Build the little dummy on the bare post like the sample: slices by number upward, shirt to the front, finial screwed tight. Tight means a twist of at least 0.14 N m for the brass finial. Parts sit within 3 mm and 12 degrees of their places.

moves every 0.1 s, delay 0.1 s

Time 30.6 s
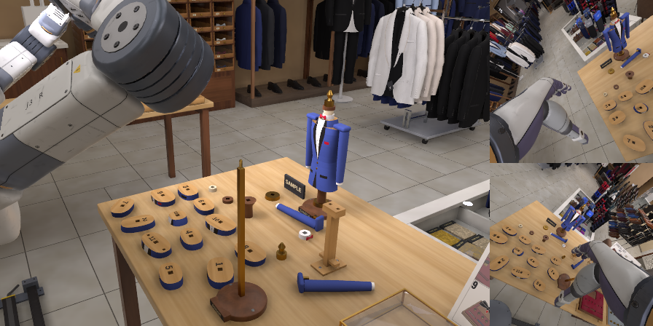C524 R451553444500600500585500552096t515488623i521606624m504606625r487607622l472604602e476521363 L432550535500600500415500447096t515512623i521394624m504394625r487393622l472396602e351549555

hold
R507499492501499499500
R518497481502497497500
R531496467503495496500
R539497458503493495500
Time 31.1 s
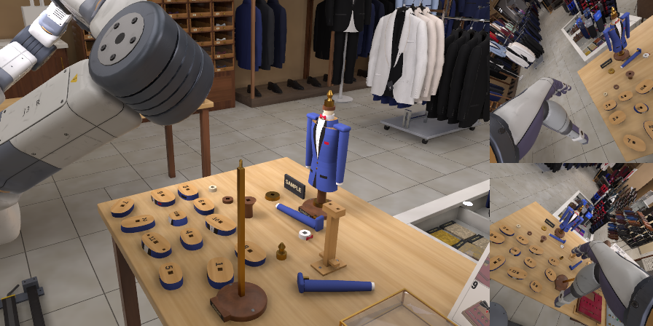C524 R456552438503600502583496555096t515488623i521606624m504606625r487607622l472604602e477526354 L431550536500600500415500447096t515512623i521394624m504394625r487393622l472396602e351549555

R543502454504493494500
R544506453504493494500
R544509454504493494500
R543509455504493494500
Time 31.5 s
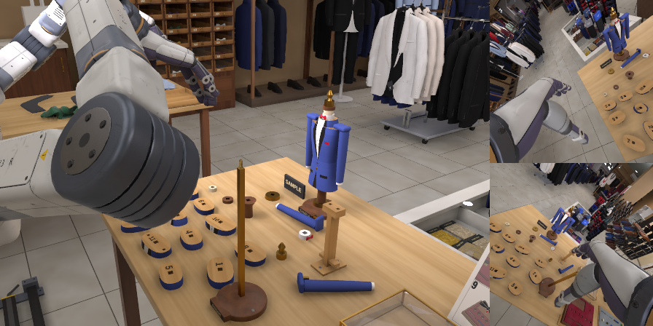C524 R473553421510599508577487562096t515488623i521606624m504606625r487607622l472604602e472544329 L432550535500600500415500447096t515512623i521394624m504394625r487393622l472396602e351549555

R543510455505493494500
R543510454505493495500
R543510454505493495500
R544510454505493495500
